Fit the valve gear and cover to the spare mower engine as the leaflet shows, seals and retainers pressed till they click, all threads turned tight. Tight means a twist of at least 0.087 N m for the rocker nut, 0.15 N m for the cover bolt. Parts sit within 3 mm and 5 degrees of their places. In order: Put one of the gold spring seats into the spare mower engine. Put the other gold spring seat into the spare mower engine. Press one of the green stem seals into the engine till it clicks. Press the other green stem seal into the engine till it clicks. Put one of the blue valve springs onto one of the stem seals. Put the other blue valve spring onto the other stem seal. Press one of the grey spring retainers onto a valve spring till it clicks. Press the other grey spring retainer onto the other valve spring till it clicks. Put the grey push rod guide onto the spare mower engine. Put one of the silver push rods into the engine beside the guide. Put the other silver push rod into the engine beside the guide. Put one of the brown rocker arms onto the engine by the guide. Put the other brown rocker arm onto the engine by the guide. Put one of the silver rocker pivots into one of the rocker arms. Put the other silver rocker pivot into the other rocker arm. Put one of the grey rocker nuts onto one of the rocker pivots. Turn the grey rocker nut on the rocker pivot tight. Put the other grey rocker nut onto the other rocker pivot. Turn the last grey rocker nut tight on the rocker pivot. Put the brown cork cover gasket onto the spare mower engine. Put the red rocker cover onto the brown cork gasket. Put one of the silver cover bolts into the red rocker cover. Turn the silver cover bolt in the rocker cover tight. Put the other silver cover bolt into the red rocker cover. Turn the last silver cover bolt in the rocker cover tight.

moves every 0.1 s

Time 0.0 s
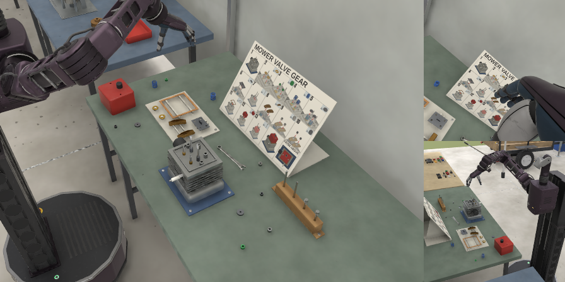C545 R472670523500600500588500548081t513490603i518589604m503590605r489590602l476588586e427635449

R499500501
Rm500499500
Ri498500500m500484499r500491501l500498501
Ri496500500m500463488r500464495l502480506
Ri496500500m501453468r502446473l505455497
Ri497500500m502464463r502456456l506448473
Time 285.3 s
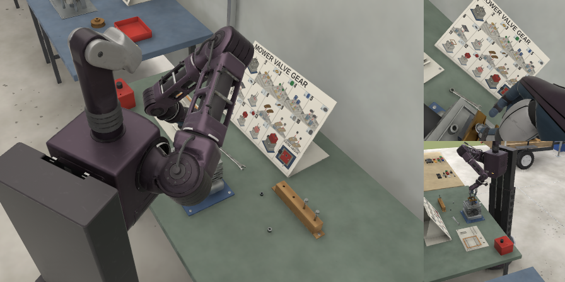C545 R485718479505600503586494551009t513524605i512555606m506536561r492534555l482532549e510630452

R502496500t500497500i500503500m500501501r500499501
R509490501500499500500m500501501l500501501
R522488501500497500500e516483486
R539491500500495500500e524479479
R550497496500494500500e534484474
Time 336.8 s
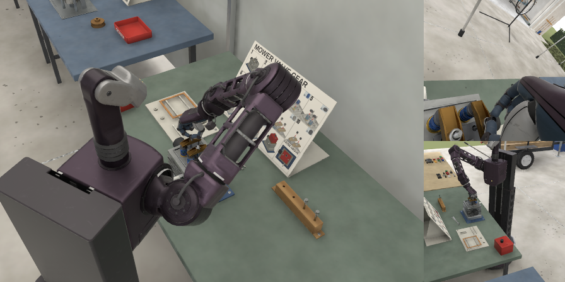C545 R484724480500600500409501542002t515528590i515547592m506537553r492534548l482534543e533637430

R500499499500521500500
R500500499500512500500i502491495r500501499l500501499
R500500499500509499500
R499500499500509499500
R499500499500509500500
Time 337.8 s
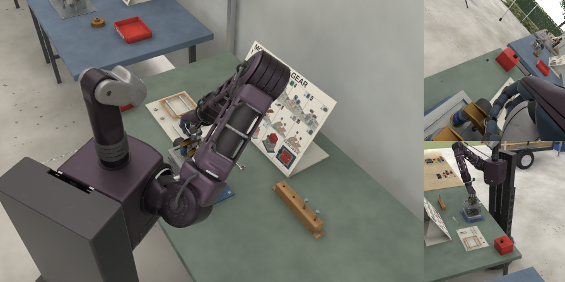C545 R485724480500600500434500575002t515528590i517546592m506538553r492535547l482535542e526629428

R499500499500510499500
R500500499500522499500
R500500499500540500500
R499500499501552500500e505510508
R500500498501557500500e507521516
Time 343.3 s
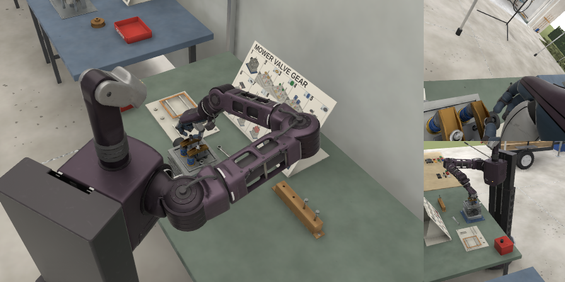C545 R485724480500600500407500537009t514525590i515554592m506537562r492534555l482533550e552669426

hold
R498501500
R498501500501502500500
R498501500501508500500
R499500500501514500500
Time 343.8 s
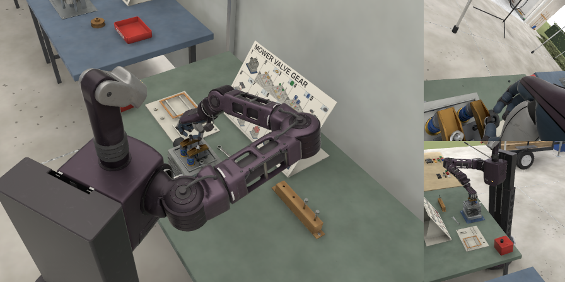C545 R484724480500600500409500542009t514525590i515554592m506537562r492534555l482533550e552669426

R499499500500512500500
hold
hold
Rt500504500i500495500
hold
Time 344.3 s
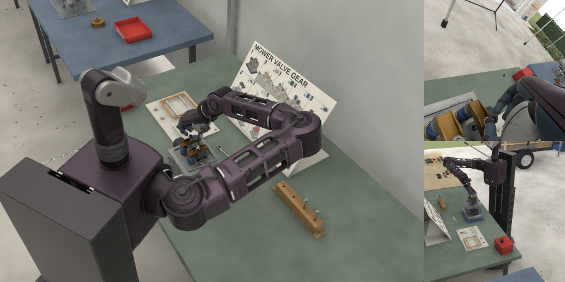C545 R485724480500600500413500549006t514526590i515552592m506537562r492534555l482533550e552667425

Ri500495500
Rt500497500i501495500
Rt500497500i500495500
Ri500495500
Rt500501500i500499499
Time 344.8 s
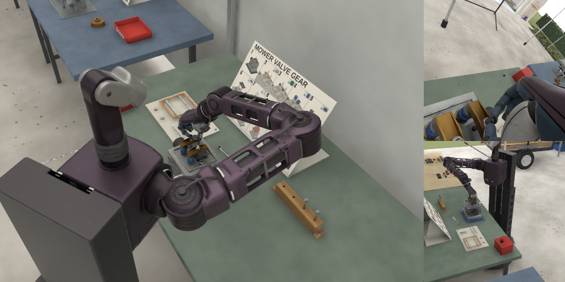C545 R484724480500600500413500549004t514525591i515546592m506537562r492534555l482533550e552667425

R499500499t501505498i501496497m500500498r500500499l500500499
Rt501508496i501494495m500500497r500500497l500500498
Rt501508496i502493495l501500498
R499500499500503500500t501508497i502491495m500500497l501500498
R499500500500516499500r500500498l501500498e497480498
R500500499500529499500m500500497r500500498
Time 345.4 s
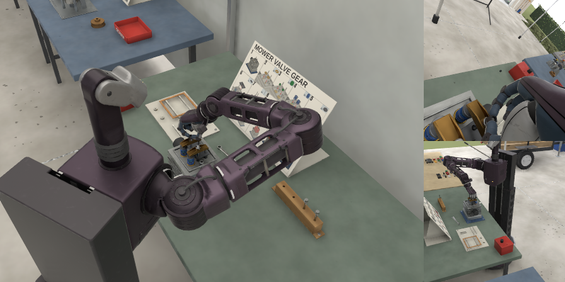C545 R485724480501600500420501560002t514528590i518546591m506537558r492534552l483533547e552665425

R500500498500537499500r500500498l500500498e492469498
R499500498500543500500m500500497r500500498l500500498
R499500498501546500500
R499500498501551501500m500500498r500500498l500500498
R499499498501556501500e480500527
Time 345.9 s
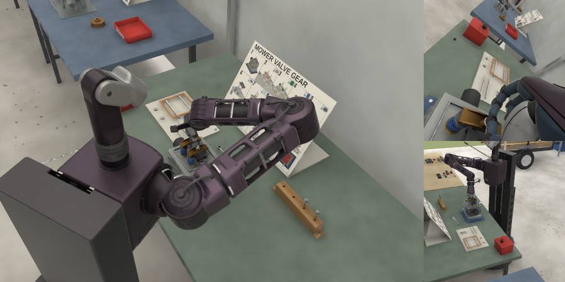C545 R485724480500600499483501599001t514528590i518546592m506537554r492533549l482533544e548659427

R498499498501559500500t502507497m500501498r500501498l500501499e461480536
R497499498501560499500e444457537
R497499498501561499500e427447533
R498499498501561499500e419448524
R498499498501560499500t503507497r499501499l500501499e431468519
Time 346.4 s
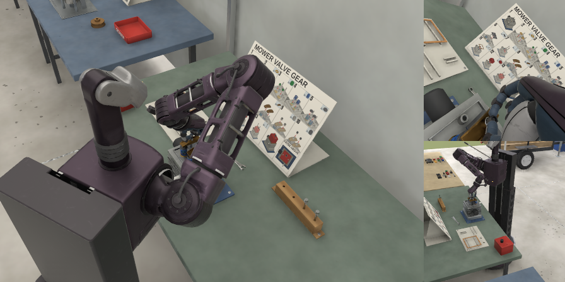C545 R485724479500600500574500567002t514528590i518546592m506538553r492534548l482534544e521641442

R498499498501560499500e448489517
R498499499500560500500e457497514
R497499499500560500500e457497511
R496499499500560500500e459497508
R496499500500560499500e462499506
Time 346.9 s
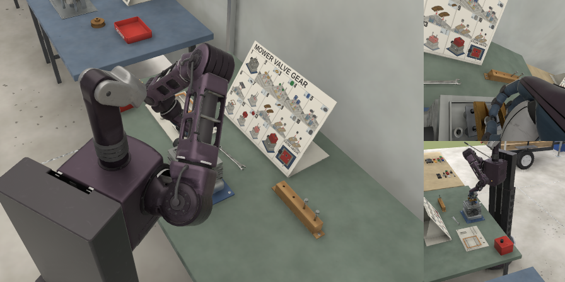C545 R485724478500600500599500483002t515528590i518546592m506538553r491535547l482535543e499637448

R497499501501549500500t501504499i499494497e471500504
R497499501501526500500t499500500i500499500
Rt500497500i501502500
Rt500495500i501504499
Rt500494500i500508499m500499502r500500501l500500501
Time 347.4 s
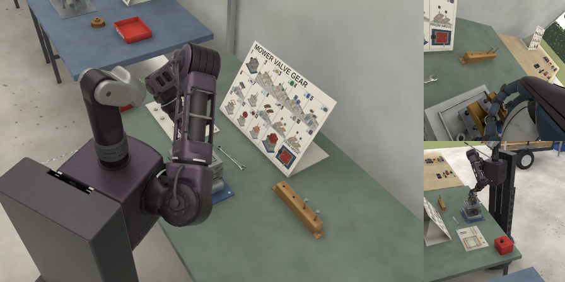C545 R484724478500600500582500442007t514525590i519549592m506538553r491535547l482535543e492637449

Rt500498500i498508499m500500505r500499505l501498503
Rt500501500i497504500m500500505r500499504l500499503
Rm500500505l501498503
R500500499500489500500i498499500m499499504r500500502l500499504e505499499
R501500499499468500500m499499504e516499498
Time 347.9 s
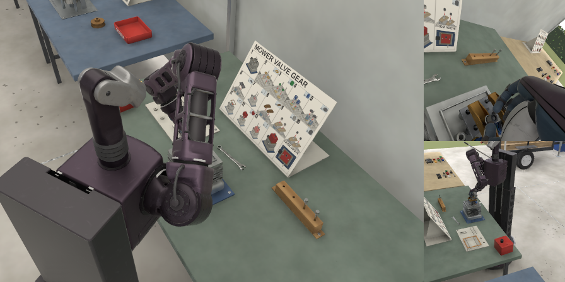C545 R484724478500600500587500451009t514525590i516555592m505537560r491534552l482533548e492637449

R501500500499451499500r500500502l500500503e528500496
R501499500500444500500i499500500m500500502r500500502e529498493
R500499501501442500500
R500499501500442500500r500500502
R499499501500443500500
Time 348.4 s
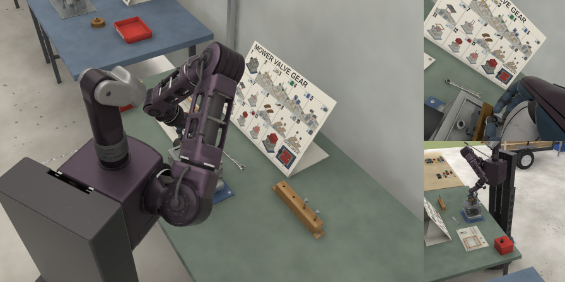C545 R485724479500600500591500542009t514525590i514555592m505537562r491534555l482533550e505635445

R500500501500443500500
R500500501500443500500e537495479
R500500501500442500500
R499499501500442500500e542502474
R499500501500442500500
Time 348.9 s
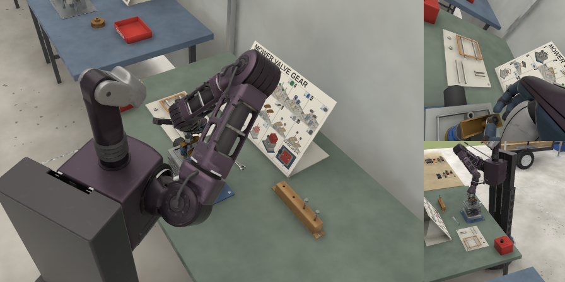C545 R485724479500600500525500597009t514525590i514555592m505537562r491534555l482533550e523633435

R499500501500443500500e530501476
R499500502500443500500
R499499502500452500500
R500499502500469500500
R500499501500484500500
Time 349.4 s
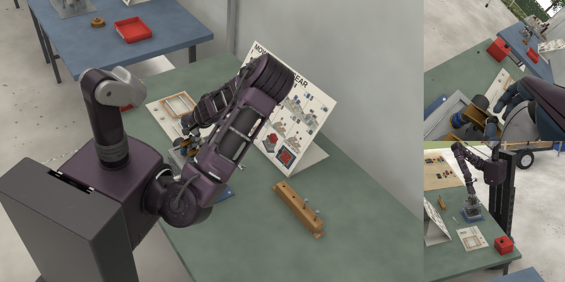C545 R485724480501600500443500582009t514525590i514555592m505537562r491534555l482533550e529631428

R500499501500490500500
R499500500500490501500
R498500501500490501500
R497499501500490501500
R498499501500490500500e501502501
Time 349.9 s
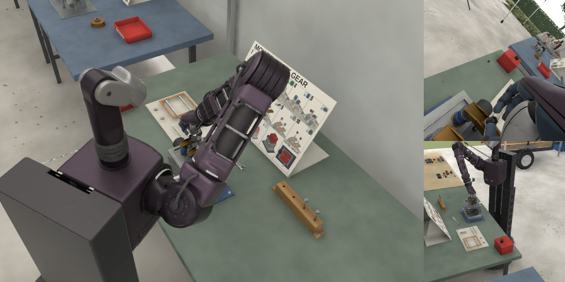C545 R484724480500600501430499571009t514525590i514555592m505537562r491534555l482533550e527630428

R499500500500490499500
R500501499500490499500e508507500
R500500500500489499500
R499500500500483500500
R498500500499467499500
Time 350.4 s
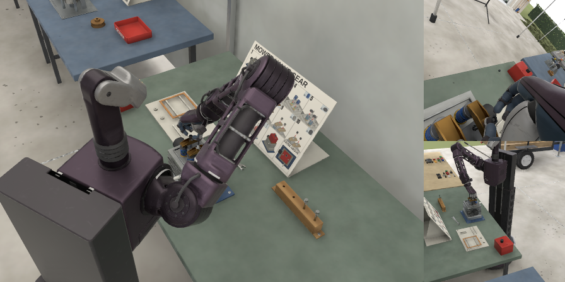C545 R484724480500600500415500553009t514525590i514555592m505537562r491534555l482533550e530633429

R497500500499451500500e514528514
R497500500500443500500e517540519
R499500500500443500500e510542523
R499500499500442499500
R498500499499450499500e488527526
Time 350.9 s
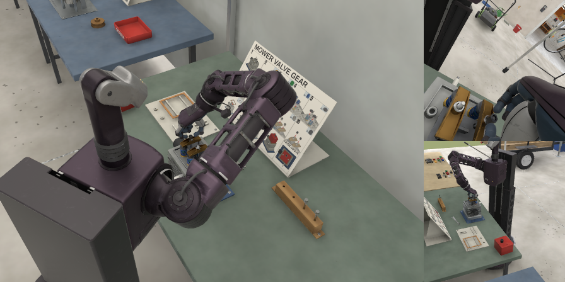C545 R484724480500600501407501463009t514525590i514555592m505537562r491534555l482533550e534649438

R496500499499470500500
hold
hold
hold
R498499499500500499500
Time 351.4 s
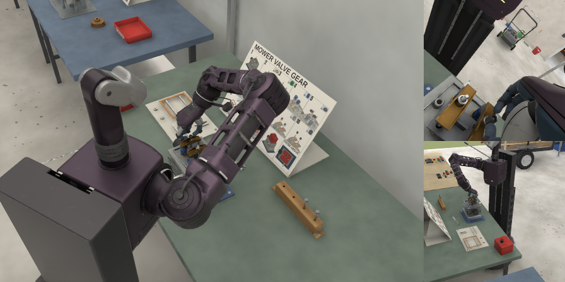C545 R484724479500600500415500448009t514525590i514555592m505537562r491534555l482533550e532653442

hold
R499500500500499499500
R499500500500499500500
R499500500500499500500t500504500i500495500
hold
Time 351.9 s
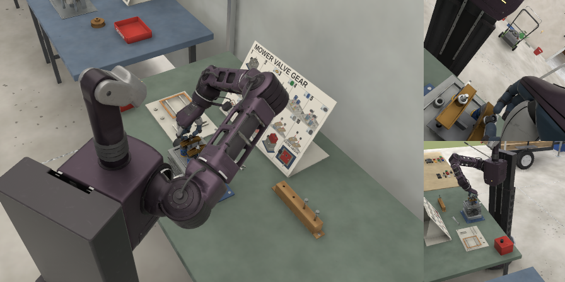C545 R484724480501600500415501447006t514526590i515553592m505537562r491534555l482533550e531653442

Ri501495500
Ri501495500
Rt500497500i501495500
Ri500495500
Rt500501499i500498498
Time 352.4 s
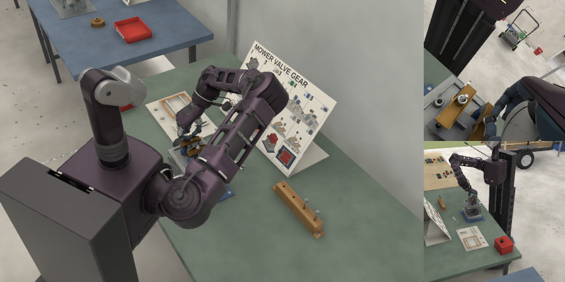C545 R484724479501600500415501447004t514526590i515547593m505537562r491534555l482533550e531653442

Rt501505498i501495496m500500498r500500498l501500498
Rt501509497i502493495m500500497
Rr500500497
R499499499500508500500t501508497i501492495m500500497l501500498
R499500500500528500500i501491495m500500497r500500498
